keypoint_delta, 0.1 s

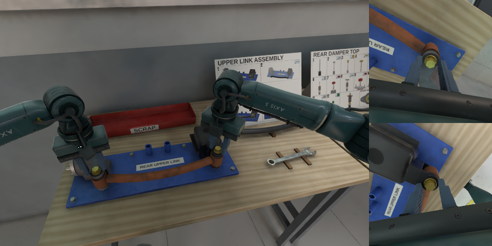R 104 411 391, 0 100 0, 80 0 -60, 30. L -248 412 314, -1 100 -1, -91 -1 -42, 31. Base. Head -11 39. Camera 537, 0 63 78, 100 0 0

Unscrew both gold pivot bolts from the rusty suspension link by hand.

R500500500522499482476499517 L500500499527501513473501488 B500500500 E501500
